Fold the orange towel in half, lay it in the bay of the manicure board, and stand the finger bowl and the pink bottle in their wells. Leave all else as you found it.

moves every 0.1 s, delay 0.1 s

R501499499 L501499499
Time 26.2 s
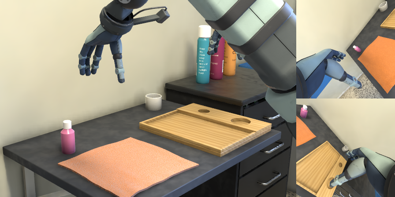C517 R553555537500600500431500572081t513490603i518589604m503590605r489590602e636486506 L478553467500600500570500428081t513510603i518411604m503411605r489410602e510492383

B503498503
B512494510
B523488520
B534482529
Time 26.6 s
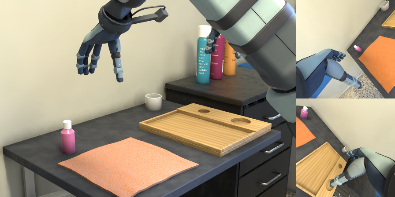C517 R550554538500600500429500571081t513490603i518589604m503590605r489590602e634486509 L476552466500600500571500430081t513510603i518411604m503411605r489410602e510492383

B543478537
B549476542
B551475543
B550475542
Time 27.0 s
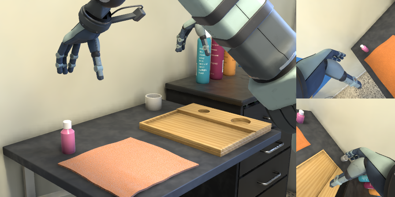C517 R529555552501600499422501562081t513490603i518589604m503590605r489590602e617486528 L464553472500600499578499438081t513510603i518411604m503411605r489410602e507492392

R502498497 B546477540
B538481534
B529485526
B519491516
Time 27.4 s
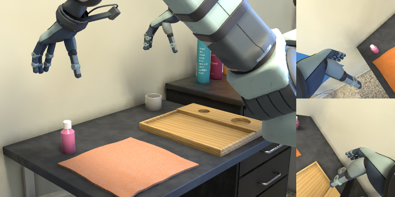C517 R507555562501600499415501553081t513490603i518589604m503590605r489590602e597486549 L451553475501600499585499447081t513510603i518411604m503411605r489410602e503492399

hold
hold
L502499497
hold
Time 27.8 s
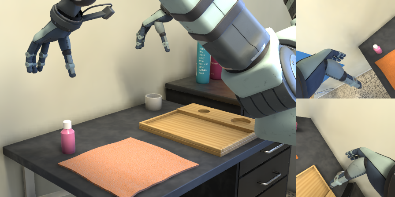C517 R504555562500600500414500552081t513490603i518589604m503590605r489590602e592486553 L450552474500600500586500449081t513510603i518411604m503411605r489410602e502492401

hold
hold
hold
hold
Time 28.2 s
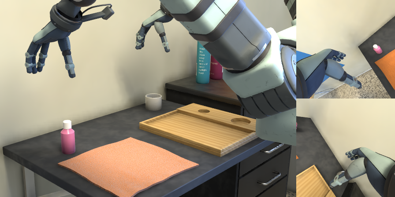C517 R504555562501600500415501552081t513490603i518589604m503590605r489590602e591486553 L449553475501600500586499448081t513510603i518411604m503411605r489410602e502492402

R502499498
R499501497500498500500t500503501i500497501m500496500r500496500 L504502499500503500500t500497501i500503501m500504500r500504500
R496504494500495500500t500507501i500493501m500493500r500493500 L507505500500506500500t500493501i500507501m500507500r500507500
R493507488500491500500t500510501i500490501m500490500r500490500 L511509500500510500500t500490501i500510501m500510500r500510500
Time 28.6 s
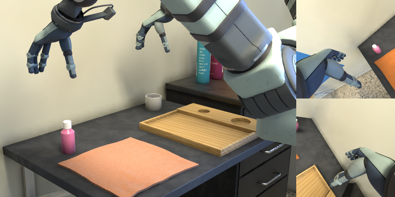C517 R503555561501600500413501550081t513491604i518587605m503587605r490587602e591486553 L450553475500600500584499446081t513509604i518413605m503413605r490412602e502492401

R491510483500488500500t500511500i500490500m500489500r500490500 L515512500500514500500t500489500i500510500m500511500r500510500
R490511481500486500500t500511500i500490500m500489500r500490500 L518514499500517500500t500490500i500510500m500511500r500511500
R489512480500485501500t500511500i500490500m500489500r500489500 L520515499500519500500t500489500i500510500m500511500r500511500
R488512480500484501500t500511500i500489500m500489500r500489500 L520515500500519500500t500489500i500511500m500511500r500511500
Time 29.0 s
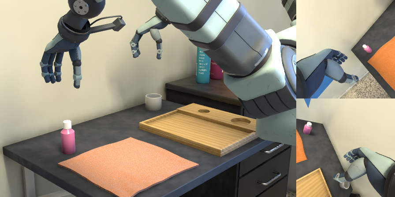C517 R499560554501600500406501534056t513505605i518573606m503574605r490574602e589488554 L456559475500600499571499429056t513495605i518427606m503426605r490426602e501495396

R488512480500484500500t500510500i500490500m500490500r500489500 L520516500500518500500t500489500i500510500m500510500r500510500
R488512480500485500500t500508499i500497499m500498499r500495500 L520516500501518500500t500493499i500503499m500502499r500505500
R488512480500485500500t500499500i500499500m500499500r500499500 L519516500501518500500t500502500i500501500m500501500r500501500
R488512480500484500500t500499500i500498500m500498500r500499500 L519516499500519500500t500501500i500502500m500502500r500502500
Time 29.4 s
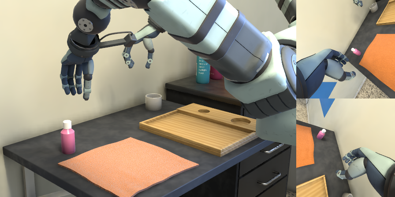C517 R494565546501600500401501511036t513516604i518564605m503565605r490564602e584491555 L464566475500600500549500413036t513484604i518436605m503435605r490436602e499500390

R489513480500484500500t500502500i500499500m500499500r500498500 L520515499500519500500t500498500i500501500m500500501
R489512481500485501500t501515497i500492498m500497499 L520515500500518500500t501485497i500508498m500503499
R489512480500485501500t500501500i500499500m500499500 L520515500500518500500t500499500i500501500m500501500
R488512480500485500500t500502500i500499500m500499500 L520516500500518500500t500499500i500501500m500502500
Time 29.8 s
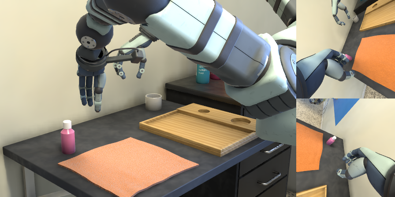C517 R489570538501600501400501491030t513519604i518561605m503563605r490562602e577494555 L471572475500600500527500404031t513481604i518439605m503437605r490438602e498505386

R488513480499485500500t499494501i500503501 L519515500500518500500t499505501i500497501
R488512480499485500500 L519516500500519500500
R489512480500484501500 L520516500500519500500e492509503
R489512480500484501500 L520515500500518500500
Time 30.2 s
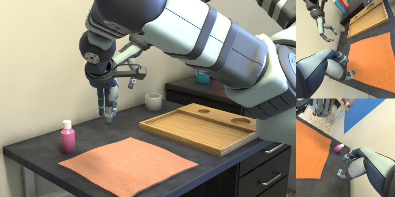C517 R483576528501600500406501466032t512518604i518562605m503562605r490562602e570498554 L480580475500600500496500400031t513482604i518438605m504438605r490438602e496508386

R488513480500485500500 L520515500500518500500
R489512481500485500500 L519515500500518500500
R489512481500485500500 L519516500500518500500
R489512481500485500500 L519515500500518500500
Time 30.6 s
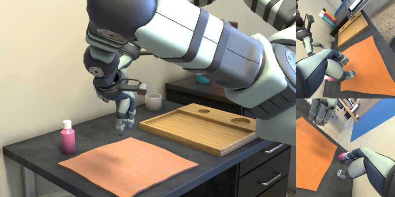C517 R477582520500600500416500445033t512517604i518562605m503562605r490562602e561503551 L488587475500600500470500405032t512483604i518438605m504439605r490438602e493510388

R489514481500486501500 L520515500500518500500
R491519484500489501500e482521494 L520515500500518500500
R493524488500492500500 L520516500500518500500
R496530492 L519518501500517500500
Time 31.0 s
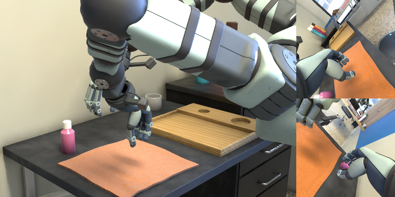C517 R473589512500600501428500431033t512517604i518562605m503562605r490562602e553509547 L496594475500600500445500416032t512483604i518438605m504439605r490438602e490511394

R497533495 L518520501500515500500
R498534495 L517525500500510500500
R499531496500500501500 L515528500500505500500
R500524496 L511524500
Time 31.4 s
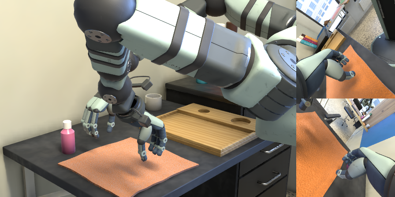C517 R471603510500600500429501429033t512517604i518562605m503562605r490562602e547518545 L503603475500600500431500428032t512483604i518438605m504439605r490438602e487513401

R500516498 L508517500500501500500
R501507499500500500500 L505508500
hold
hold
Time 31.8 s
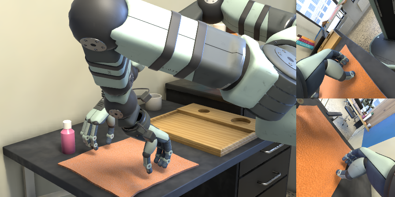C517 R470609509500600500430500429033t512517604i518562605m503562605r490562602e545523545 L505610475500600500430500429032t512483604i518438605m504439605r490438602e484517405

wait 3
R501499501
R502498501
hold
hold
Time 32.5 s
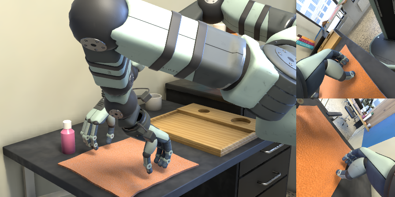C517 R470609509500600500430500429033t512517604i518562605m503562605r490562602e545523545 L505610475500600500430500429032t512483604i518438605m504439605r490438602e484517405

L502499500
hold
R501502500 L501501501
R501506501 L502506501
R500509501 L502509501
R500509501 L502510500
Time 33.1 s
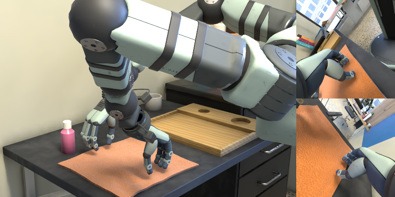C517 R471610509500600500429500429033t512517604i518562605m503562605r490562602e545524545 L506611475500600500430500429032t512483604i518438605m504439605r490438602e484517406

R500507501 L501509500
R501505501 L501506500
R502504500 L501504500500500501500
R502504500
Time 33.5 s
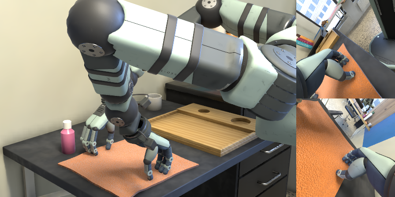C517 R470614509500600500429500429033t512517604i518562605m503562605r490562602e544527544 L506614476500600500430500429032t513483604i518438605m504439605r490438602e483519407

R501504500t501500500m500499501 L501503500
R502504501
R502504501m500500501 Lm500499500
Lm500498501
hold
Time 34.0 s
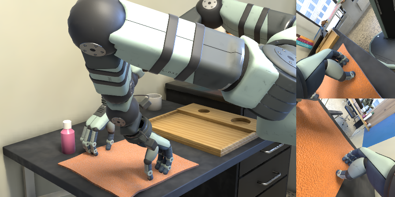C517 R470614509499600500430499429033t512516604i518561605m503561605r490562602e544527544 L506614476500600500430500429032t512484604i518439605m504439605r490438602e483519407

Rt501501500
Rt501502501 Lt500499501
Rt501503500i500497500m500497500r500496500 Lt500497500i500503500m500502500r500504500
Rt500505500i500496500m500495500r500495500 Lt500495500i500504500m500504500r500505500
Rt500506500i500495500r500495500 Lt500494500i500505500m500505500r500505500
Rt500501500i500495500m500495500r500495500 Lt500499500i500505500r500505500
Ri500494500m500494500r500495500 Li500506500m500505500r500505500
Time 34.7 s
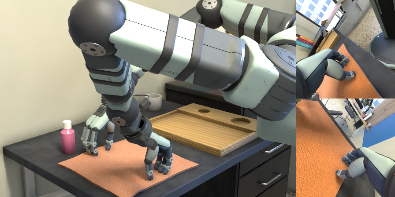C517 R470614509499600500430499429031t512516605i518559606m503559606r490557602e544527544 L506614476500600500430500429030t513484605i518440606m504442605r490443602e483519407

Ri500493500r500495500 Li500507500m500505500r500505500
Ri500492499m500498499r500495500 Li500502500m500505500r500505500
R503505502i500491499m500499499r500495500 Li500502499m500506499r500505500
Rt501514497i500490497m500495498r500497500 Lm500507499r500505500
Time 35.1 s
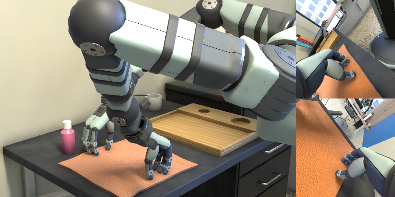C517 R470614509499600500430499429030t512515605i518557606m503557606r490550602e544527544 L506614476500600501429500429029t513485605i518441606m504445606r490449602e483519407

Rt502526493i499484494m500492497 Lm500504499r500505500
Rt504533488i499479492m500489497 Lt501486497i500509498m500503498r500499500
Rt503524490r500499500 Lt502474493i499515496m500507497r500498500
Ri500487495m501493498r500498500 Lt503466488i499520494m500509496
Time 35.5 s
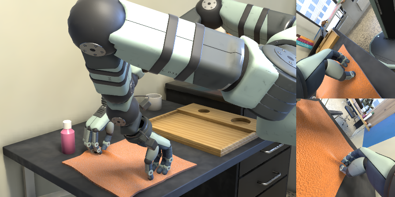C517 R470614509499600500430499429002t513534601i517547603m503549603r490548602e544527544 L506614476500600501429500429022t513481604i518445605m504448605r490453602e483519407

Rt502517493i500486495m501495499r500497500 Li499516494m500508497r500501500
R502500501t502518492i500485495m500494499r500497500 L500500499i500513495m500507498r500503500
R503497501t502519491i499484494m500494498r500497500 L500496499t502484492i500514495m500507498r500503500
R504491499t501520490i496484493m500493498r500496500 L500489500t502483492m501507498r500503500
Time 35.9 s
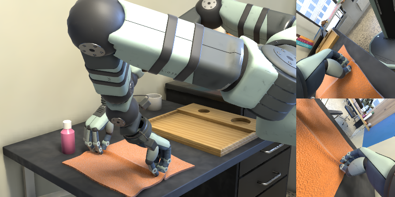C517 R470614509500600500429500429000t515534602i522545604m504546603r490545602e544527544 L506614476500600500430500429000t513465601i517452604m503454603r490454602e483519407

R503482499t502521490i496484493m500493498r500496500 L501482501t502482491i499515494m501507497r500503500
R503479499t503521490i500483492 L501480501t503481491i499516494m501508497r500503500
R502484500t503522489i499482492m501493498r500498500 L501485500
R502491500t503523489i499481492r500498500 L501491500t503480490i500517493m500508497r500502500
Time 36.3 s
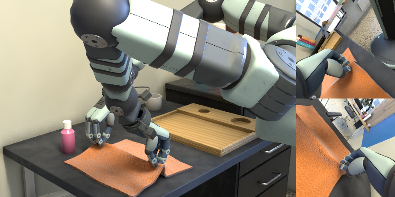C517 R471607509500600500429500429000t513534602i517545605m503544604r490541602e545522544 L506608476500600500430500429000t513465601i516453605m504455604r490457602e485516405

Rm501493497 L501496501t503479490i500517493m500509497r500502500
R501499500t503524488i498481491m501492497r500498500 Lt503478489i499517492m500509496r500502500
Rt503525487i498480491m501491496 Lt503477489i499518492m501509496r500502500
Lr500502500
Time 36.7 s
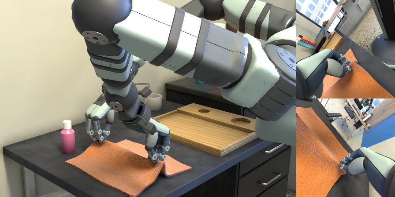C517 R471606509500600500429500429000t514534603i518544606m504544605r490539603e546521544 L505606476500600500430500429000t514466602i519454605m502458604r490460602e485514405

hold
Rt502526486 Lt502477488i498519491m501508496
Rt502527486i497480490 Li498520491r500501500
R502495501 L502495500t502476488m501509496
R503488502m499491495 L503488501
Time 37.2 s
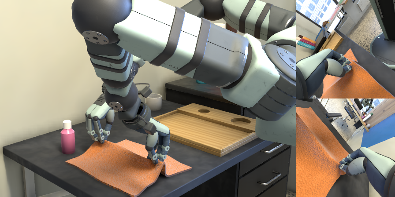C517 R471606509500600500429500429000t514533603i518543606m505543605r490538603e546521544 L505606476500600500430500429000t514465602i518453606m503458605r489461603e485514405

R504475504 L505476503t502475487m500509495
R506462506 L507463505i497520491
R510456510 L511457510
R516456515 L516457515
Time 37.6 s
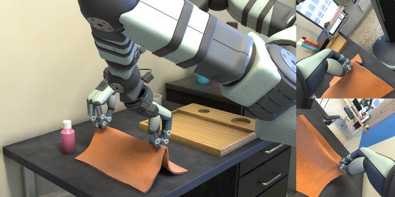C517 R472594511500600500430500429000t514533603i519543606m504543605r490538603e549515545 L507594478500600500430500429000t515466603i519454606m505458605r489462603e488509402

R521461522499499500500 L521462522m499510495
R525467528 L525467528500499500500e506485519
R529476533 L529475532t502474486i497521490e504488527
R531485535e531491521 L531485534e503490534
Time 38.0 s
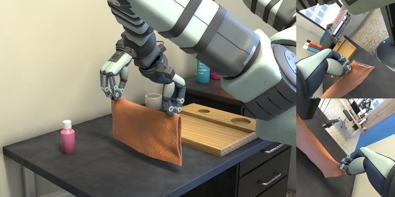C517 R481579521500600500430499429000t514533603i518543606m504543605r490538603e560504551 L516579488499600500430500428000t514466603i518454606m503459605r489462603e493501406

R532492536500499500500e531496521 L532493535e504492541
R533498537e530498520 L533498537500499500500e505495545
R533502537e528500518 L533501537t502473486
R533503537501499499500e528501516 L533503537
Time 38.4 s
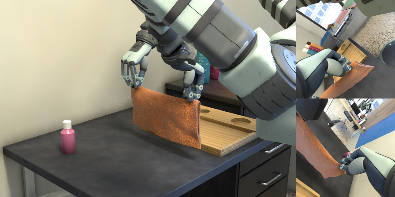C517 R494576536499600500431499428000t514533603i518543606m504543605r490538603e574500560 L529576504499600499431499428000t514466603i519454606m503459605r489462603e495497423

R531507534e524503514 L530507534
R527513529 L527513529501499500500i497521490m501510494
R523519523500500500500 L523519524
R519523520 L520524520
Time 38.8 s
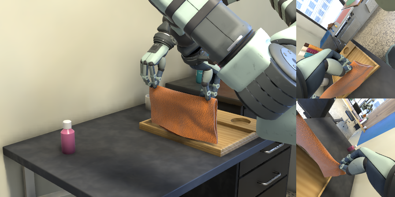C517 R506581551500600500431500427000t514533603i518543606m504543605r490538603e586501566 L542580518500600500431499427000t514466603i519454606m504459606r489462603e499497442

R519525519 L518525519
R520525519 L518525519500500500500
R521523520 L520525519
R520522519 L520524519
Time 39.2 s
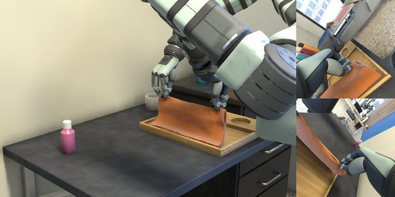C517 R514591559500600500431500427000t514533603i518543606m504543605r490538603e590506571 L550591527500600499431499427000t515466603i519454606m505459606r489462603e502503456

R519521519 L519522519
R518520518 L517520518
R518518517 L517519516
R517517515 L516517515
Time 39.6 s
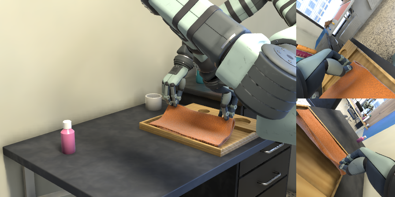C517 R522600568500600500431500427000t514533603i518543606m504543605r490538603e594510574 L558600536500600499431499427000t515466603i519454606m505459606r489462603e508510468

R514514512 L514514513
R510509509 L510509508
R505504504 L505505503
hold
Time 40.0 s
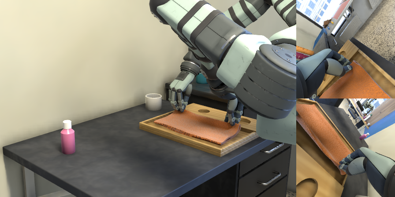C517 R528606574500600500431500428000t514533603i518543606m504543605r490538603e596513576 L563606541500600500431499427000t515466603i519454606m505459606r489462603e513516475

hold
hold
R501499499 L501499499
hold
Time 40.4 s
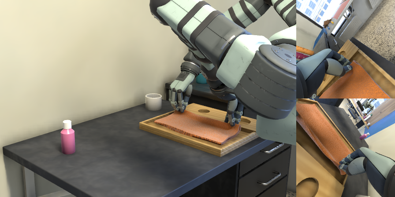C517 R528606573500600500431500427000t514533603i518543606m504543605r490538603e596513576 L563606541500600500431500427000t515466603i519454606m505459606r489462603e513517476

hold
R500499498 L500499498
hold
R500499498
R500499498
